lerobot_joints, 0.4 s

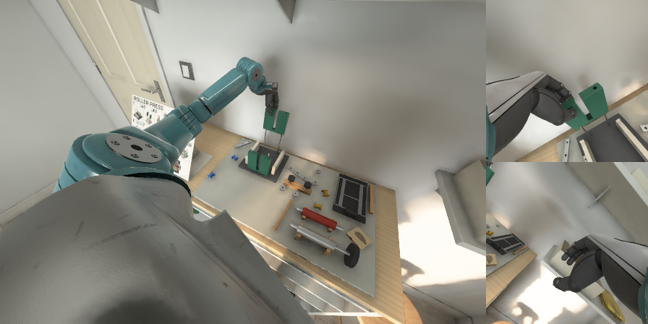R joints 4 51 12 131 60 -58 5, 450 -291 1183, 43 20 -88, 80 38 47, 40, tips 15 19 124, 24 74 126, 6 74 125. L joints 48 54 -20 77 52 -70 28, 579 485 1137, 12 -20 -97, -92 -38 -4, 12, tips 15 -33 124, 24 -60 125, 7 -60 125. Torso joints 446. Base. Head 51 47. Camera 80 63 1502, 42 53 -73, 78 -62 0
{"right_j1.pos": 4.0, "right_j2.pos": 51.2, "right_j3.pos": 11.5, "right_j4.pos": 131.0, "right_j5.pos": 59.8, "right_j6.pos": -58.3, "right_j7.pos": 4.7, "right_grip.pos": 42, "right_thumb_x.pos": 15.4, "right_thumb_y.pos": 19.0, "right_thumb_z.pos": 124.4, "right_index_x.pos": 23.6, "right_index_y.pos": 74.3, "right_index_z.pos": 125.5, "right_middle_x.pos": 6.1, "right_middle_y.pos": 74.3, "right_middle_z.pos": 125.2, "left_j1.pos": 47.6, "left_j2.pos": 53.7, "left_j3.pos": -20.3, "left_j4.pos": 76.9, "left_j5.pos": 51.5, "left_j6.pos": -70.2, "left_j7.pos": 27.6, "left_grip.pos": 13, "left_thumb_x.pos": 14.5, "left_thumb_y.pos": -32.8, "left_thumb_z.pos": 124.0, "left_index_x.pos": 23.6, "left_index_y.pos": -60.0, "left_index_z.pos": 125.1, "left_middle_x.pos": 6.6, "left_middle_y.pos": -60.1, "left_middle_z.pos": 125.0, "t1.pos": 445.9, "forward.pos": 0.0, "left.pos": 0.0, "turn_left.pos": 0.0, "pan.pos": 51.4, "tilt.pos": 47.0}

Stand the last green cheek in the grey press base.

{"right_j1.pos": 3.9, "right_j2.pos": 51.2, "right_j3.pos": 11.7, "right_j4.pos": 131.1, "right_j5.pos": 59.9, "right_j6.pos": -58.3, "right_j7.pos": 4.7, "right_grip.pos": 42, "right_thumb_x.pos": 15.2, "right_thumb_y.pos": 18.4, "right_thumb_z.pos": 124.5, "right_index_x.pos": 23.6, "right_index_y.pos": 74.3, "right_index_z.pos": 125.5, "right_middle_x.pos": 6.0, "right_middle_y.pos": 73.8, "right_middle_z.pos": 125.4, "left_j1.pos": 46.4, "left_j2.pos": 53.6, "left_j3.pos": -20.1, "left_j4.pos": 76.6, "left_j5.pos": 51.5, "left_j6.pos": -68.9, "left_j7.pos": 27.5, "left_grip.pos": 0, "left_thumb_x.pos": 17.1, "left_thumb_y.pos": -57.8, "left_thumb_z.pos": 114.1, "left_index_x.pos": 21.5, "left_index_y.pos": -47.3, "left_index_z.pos": 120.2, "left_middle_x.pos": 5.6, "left_middle_y.pos": -47.6, "left_middle_z.pos": 119.1, "t1.pos": 446.0, "forward.pos": 0.0, "left.pos": 0.0, "turn_left.pos": 0.0, "pan.pos": 51.4, "tilt.pos": 47.0}
